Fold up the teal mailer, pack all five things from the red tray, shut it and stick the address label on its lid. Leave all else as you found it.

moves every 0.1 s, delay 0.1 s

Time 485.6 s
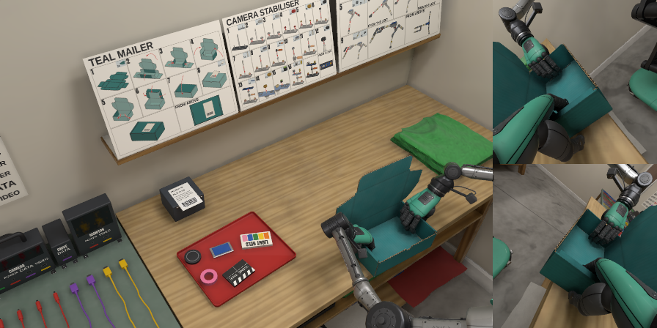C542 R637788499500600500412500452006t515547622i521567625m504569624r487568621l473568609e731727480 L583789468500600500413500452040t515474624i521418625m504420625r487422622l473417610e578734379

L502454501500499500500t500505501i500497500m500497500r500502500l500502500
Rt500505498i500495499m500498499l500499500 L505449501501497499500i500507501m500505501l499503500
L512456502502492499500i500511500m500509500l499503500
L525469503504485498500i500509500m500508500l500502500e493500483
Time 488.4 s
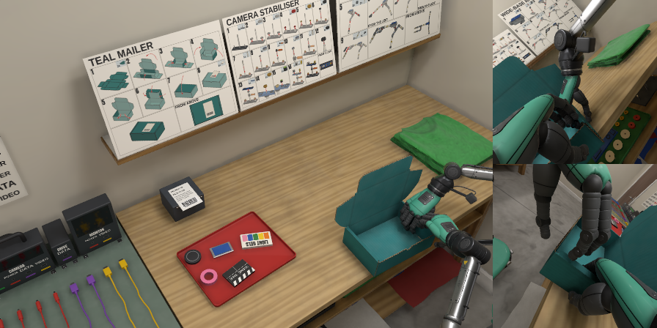C542 R637788499500600500412500452006t515547622i521567624m504568623r487568621l473568609e731727480 L641773476493592538517538409046t515483625i520423625m504423625r487423622l472420609e608761364

hold
L499506501498500500500
Li501502501
hold
Li501502501
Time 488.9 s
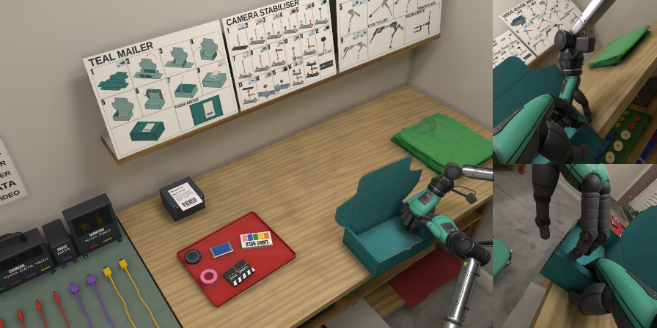C542 R637788499500600500412500452006t515547622i521567624m504568623r487568621l473568609e731727480 L641773476493592538517539409046t515483625i521422625m504423625r487423622l472420609e608761364

L500508501
Rr501498499 Li501502500
hold
L499508501i501503500
Rr500499500
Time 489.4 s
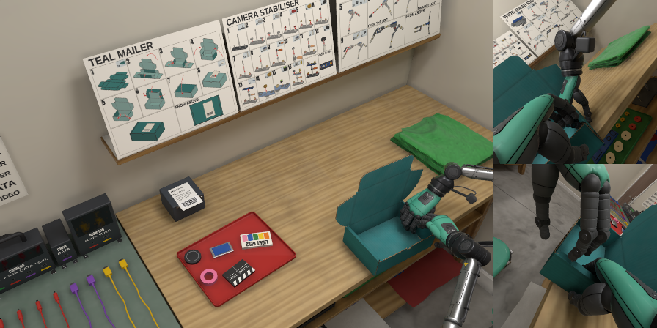C542 R637788499500600500412500452006t515547622i521567624m504568623r488567620l473568609e731727480 L641773476493592539517539410046t515483625i521422625m504423625r487423622l472420609e608761363

hold
Rt501504499i500497500 Li500503500
Rt501503499m501500500 Li500504500
Rt501502500i500498500m500501501 L499509501
Rr500499500
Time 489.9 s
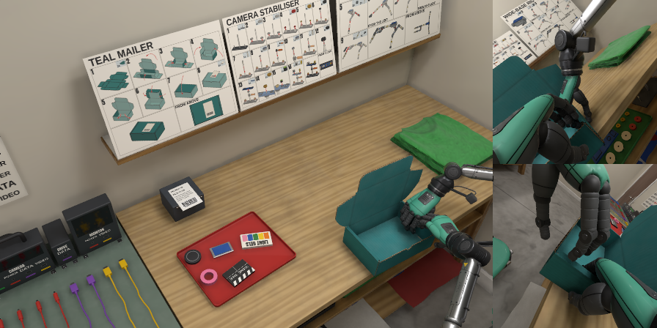C542 R637788499500600500412500452006t515546623i521567625m504568623r488568621l473568609e731727480 L640773476493592539517540410046t515483625i521422625m504423625r487423622l472420609e608761363

Rr500501500 L499510500
hold
hold
Rt500502499r500501501
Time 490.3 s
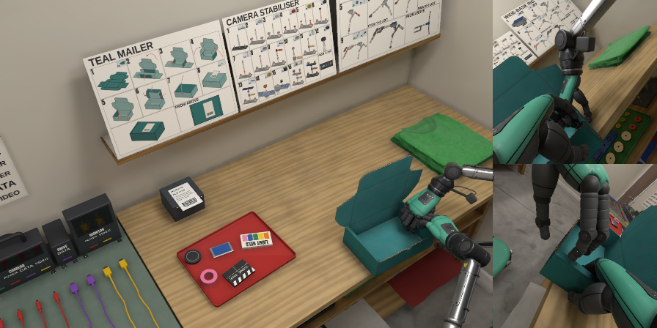C542 R637788499500600500412500452007t515546623i521567625m504569624r488569621l473568609e731727480 L640774476493592539517540410046t515483625i521422625m504423625r487423622l472420609e608761363

Li500505501
hold
Rr500499500
L499510501i500505500
